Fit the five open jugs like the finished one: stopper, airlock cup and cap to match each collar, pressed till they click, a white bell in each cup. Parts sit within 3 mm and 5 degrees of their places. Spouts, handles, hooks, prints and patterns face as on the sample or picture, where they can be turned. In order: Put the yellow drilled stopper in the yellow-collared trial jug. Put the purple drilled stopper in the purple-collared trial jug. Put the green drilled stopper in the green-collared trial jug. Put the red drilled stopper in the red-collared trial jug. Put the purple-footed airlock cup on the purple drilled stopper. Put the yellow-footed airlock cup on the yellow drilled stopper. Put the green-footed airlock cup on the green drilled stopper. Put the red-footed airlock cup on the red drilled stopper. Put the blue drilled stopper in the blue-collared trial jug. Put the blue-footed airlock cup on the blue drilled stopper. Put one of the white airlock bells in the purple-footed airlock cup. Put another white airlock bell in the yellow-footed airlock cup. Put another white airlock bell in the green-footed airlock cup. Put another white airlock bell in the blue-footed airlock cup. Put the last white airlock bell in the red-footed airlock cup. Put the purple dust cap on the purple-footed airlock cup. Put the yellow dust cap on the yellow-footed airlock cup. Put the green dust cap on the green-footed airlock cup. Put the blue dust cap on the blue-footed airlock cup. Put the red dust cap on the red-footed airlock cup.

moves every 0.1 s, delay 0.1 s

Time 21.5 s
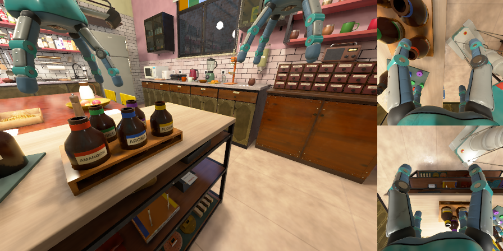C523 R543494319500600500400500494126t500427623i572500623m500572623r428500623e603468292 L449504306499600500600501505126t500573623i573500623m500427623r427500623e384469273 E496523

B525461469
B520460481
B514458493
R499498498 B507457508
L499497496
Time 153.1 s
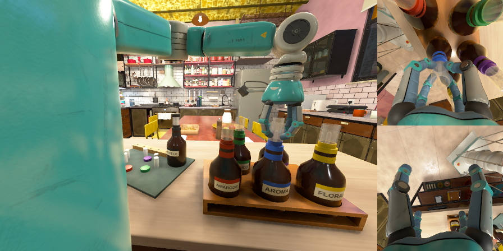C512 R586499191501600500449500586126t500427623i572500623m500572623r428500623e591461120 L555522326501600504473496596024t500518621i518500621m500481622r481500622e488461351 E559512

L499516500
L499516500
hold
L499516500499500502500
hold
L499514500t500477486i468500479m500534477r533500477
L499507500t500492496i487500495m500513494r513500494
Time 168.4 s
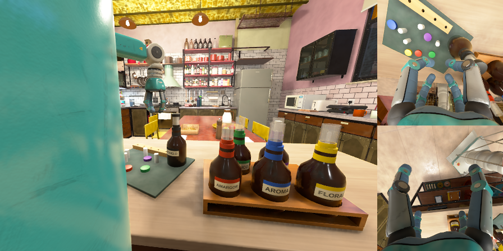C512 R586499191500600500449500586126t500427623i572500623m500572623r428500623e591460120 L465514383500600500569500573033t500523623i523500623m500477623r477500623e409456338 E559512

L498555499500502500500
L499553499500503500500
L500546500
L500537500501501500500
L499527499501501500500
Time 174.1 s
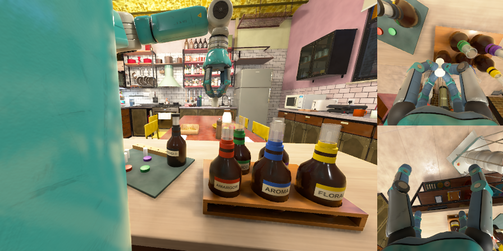C512 R586499191500600500449500586126t500427623i572500623m500572623r428500623e591460120 L523497351499600500572500569013t500513621i514500621m500487622r487500622e450454354 E559512

L547503474e548498497
L547502475
L548502475
L548503475
L547503474
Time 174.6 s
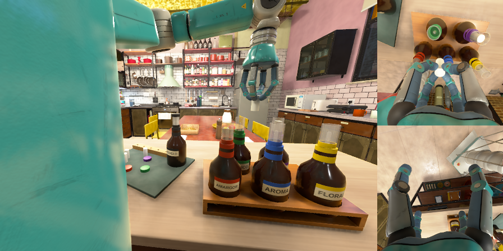C512 R586499191501600500449500586126t500427623i572500623m500572623r428500623e591460120 L550499338499600500572500569013t500513621i514500621m500487622r487500622e477454352 E559512

L547503474
L547503475
L546502476
L540502478
L532502482
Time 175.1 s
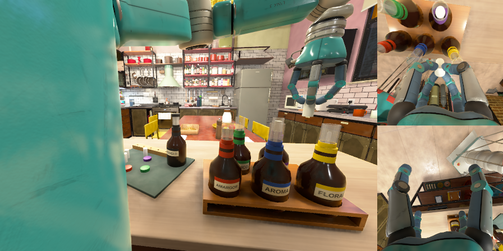C512 R586499191501600500449500586126t500427623i572500623m500572623r428500623e591460120 L575501324499600500572501569013t500513621i514500621m500487622r487500622e503456340 E559512

L523500488
L515499491
L507499495
hold
L499498500500500499500
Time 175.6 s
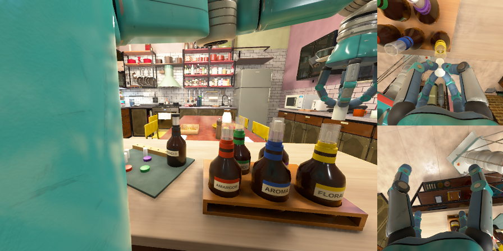C512 R586499191500600500449500586126t500427623i572500623m500572623r428500623e591460120 L585502319499600500572501569013t500513621i514500621m500487622r487500622e514457330 E559512

L499498500
L499499501
L500501504499500500500
L500505508
L499510508499500500500
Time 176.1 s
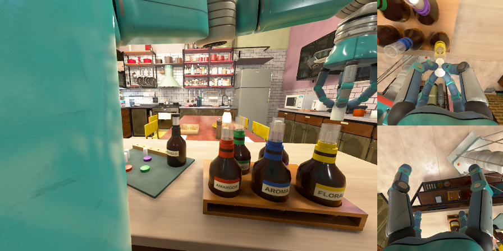C512 R586499191500600500449500586126t500427623i572500623m500572623r428500623e591460120 L585503320500600499572501569013t500513621i514500621m500487622r487500622e514458331 E559512

L499515506
L499516502
L499514500
L499510499
L499507500
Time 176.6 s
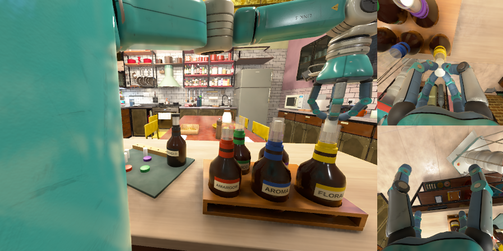C512 R586499191500600500449500586126t500427623i572500623m500572623r428500623e591460120 L585511322500600498572501569013t500513621i514500621m500487622r487500622e513462332 E559512

hold
Lt500477484i468499476m500532475r532499475
Lt500492496i488500494m500513494r513500494
Lt500501500i501500500m500499500r499500500
Lt500502500i502500500m500498500r498500500
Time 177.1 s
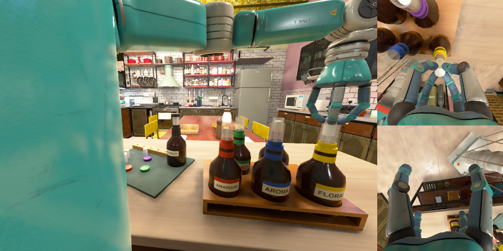C512 R586499191500600500449500586126t500427623i572500623m500572623r428500623e591460120 L585512323500600498572501569014t500514622i514500622m500486622r486500623e513463333 E559512

Lt500503499i502500499m500497499r497500499
Lt500503499i503500499m500497499r497500499
Lt500507500i506500500m500493500r493500500
Lt500506501i506500501r493500501
Lm500495501
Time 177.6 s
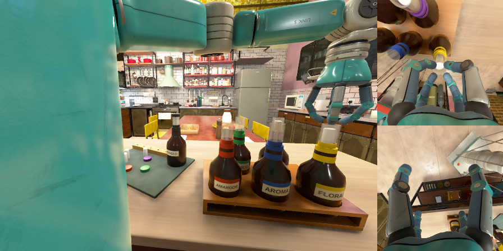C512 R586499191500600500449500586126t500427623i572500623m500572623r428500623e591460120 L585512323500600498572501569026t500520622i520500622m500481622r481500622e513463333 E559512

Lt500502501
Li501500501
Li501500501
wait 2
L494493502m500499500
L487488506
L476488512
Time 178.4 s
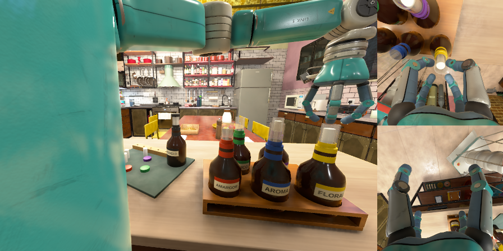C512 R586499191500600500449500586126t500427623i572500623m500572623r428500623e591460120 L583511323500600498572501569033t500523623i523500623m500477623r477500623e512462333 E559512

L466491518
L458494522
L453495525e454494528
L450496526e451493525
L450496526
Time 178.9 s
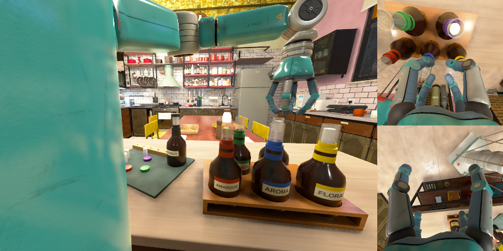C512 R586499191500600500449500586126t500427623i572500623m500572623r428500623e591460120 L563508335500600499572501569033t500523623i523500623m500477623r477500623e494459346 E559512

L451496526
L452496526
L452497526
L451496526
L451496526
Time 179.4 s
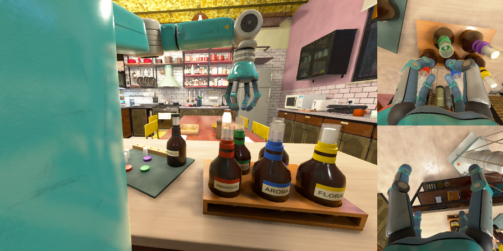C512 R586499191500600500449500586126t500427623i572500623m500572623r428500623e591460120 L537507349500600499572501569033t500523623i524500623m500477623r477500623e467457355 E559512

L451496526
L451497526
L452496526
L452496526
L451496526
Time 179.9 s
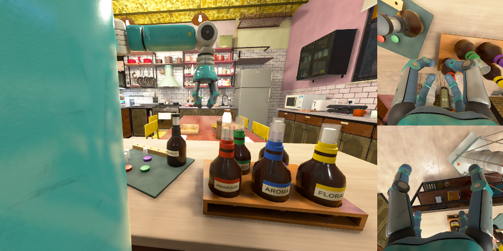C512 R586499191500600500449500586126t500427623i572500623m500572623r428500623e591460120 L511505364501600499572501569033t500523623i524500623m500477623r477500623e442457354 E559512

L451497527
L451497527501500500500
L451497526
L451496526
L452496526
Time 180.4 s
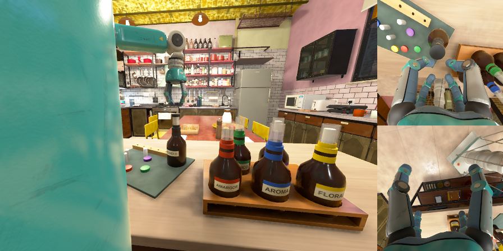C512 R586499191500600500449500586126t500427623i572500623m500572623r428500623e591460120 L485504378501600499572500569033t500523623i524500623m500477623r477500623e422456347 E559512

L451497527
L451497527501500501500e483502489
L451498526
L453505526
L455515524
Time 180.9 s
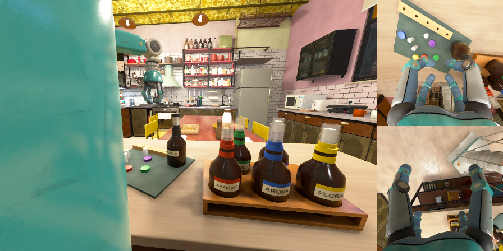C512 R586499191500600500449500586126t500427623i572500623m500572623r428500623e591461120 L459504393500600499572500569033t500523623i524500623m500477623r477500623e411456340 E559512

L464528519
L474541513
L486549507
L495552503
L499554500
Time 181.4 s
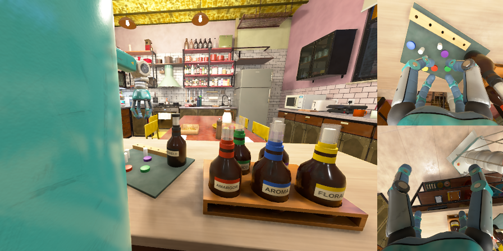C512 R586499191500600500449500586126t500427623i572500623m500572623r428500623e591460120 L445524401500600499572500569033t500523623i524500623m500477623r477500623e410456339 E559512

L499552499
L499546499
L499537499501500500500
L500526499
L500516500
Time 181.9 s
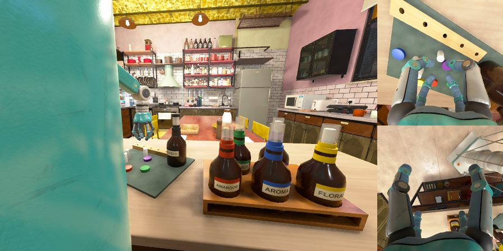C512 R586499191500600500449500586126t500427623i572500623m500572623r428500623e591460120 L445549400500600500572500569033t500523623i524500623m500477623r477500623e416459344 E559512

L500508500
hold
hold
hold
L500506500
L500514499
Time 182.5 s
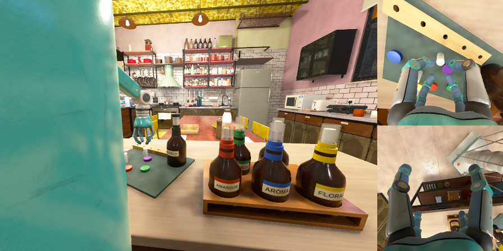C512 R586499191500600500449500586126t500427623i572500623m500572623r428500623e591460120 L445552400500600500572500569033t500523623i524500623m500477623r477500623e417460346 E559512

L500518499
L499518499
L500514499
L500508499
L499503500
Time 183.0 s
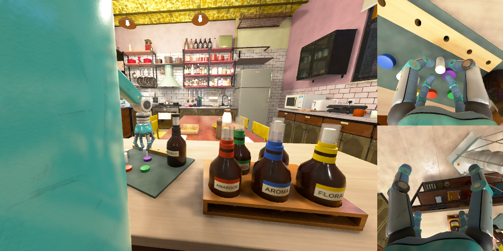C512 R586499191500600500449500586126t500427623i572500623m500572623r428500623e591460120 L445561400500600500572500569033t500523623i524500623m500477623r477500623e421463348 E559512

L499500500
hold
Lt500496500i495500500m500503500r504500500
Lt500489500i488500500m500511500r511500500
Li489500500
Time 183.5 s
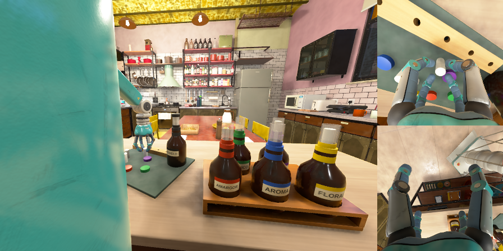C512 R586499191500600500449500586126t500427623i572500623m500572623r428500623e591460120 L445562400500600500572500569031t500521623i522500623m500478623r478500623e421463349 E559512

Lt500496498i493500497m500506498r506500497
Lt500486492i478500486m500521488r522500487
Lt500475482i464500470m500534472r535500471
Lt500470477i460500462m500539464r540500463
hold
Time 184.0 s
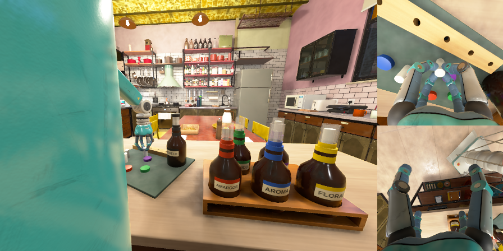C512 R586499191500600500449500586126t500427623i572500623m500572623r428500623e591460120 L445562400500600500572500569013t500513621i513500622m500486621r486500621e421463349 E559512

Li461500463m500538465r539500464
Lt500472478i461500464
hold
L500498500
L500492500
L500484500
L500474499
L500465499
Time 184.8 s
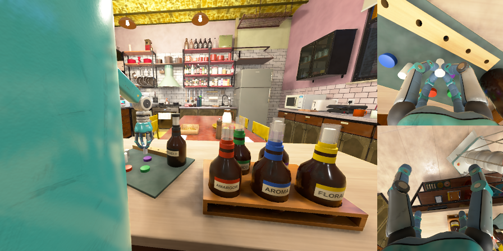C512 R586499191500600500449500586126t500427623i572500623m500572623r428500623e591460120 L445558400500600500572500569013t500512621i513500622m500486621r487500621e420462348 E559512

L500455500
L500448500e483491485
L500444500e483495486
L500445499
L502445499
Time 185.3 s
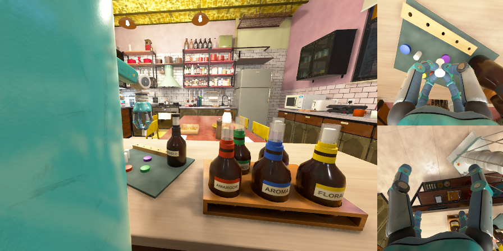C512 R586499191500600500449500586126t500427623i572500623m500572623r428500623e591461120 L445532400500600500572500569013t500512621i513500622m500486621r487500621e411457341 E559512

L506447497
L517450493
L527457487
L537469482
L544479478
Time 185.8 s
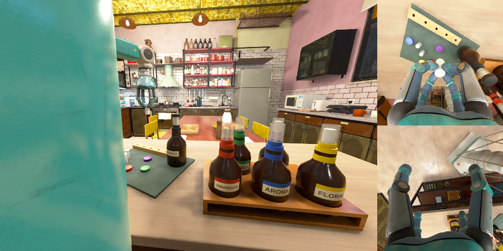C512 R586499191500600500449500586126t500427623i572500623m500572623r428500623e591461120 L454506396500600500572500569013t500512621i513500622m500486621r487500621e409455338 E559512

L548488477
L549493476
L549495476
L549495476
L549494476499500499500
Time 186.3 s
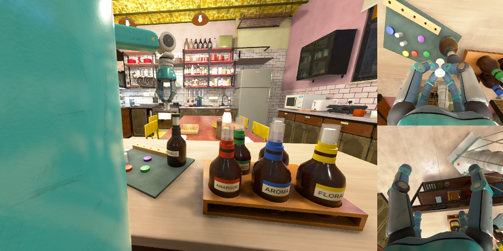C512 R586499191500600500449500586126t500427623i572500623m500572623r428500623e591461120 L479501383499600501572500569013t500512621i513500622m500486621r487500621e417455344 E559512

L549494475
L549494475
L548494476e537498513
L548494476
L548494476
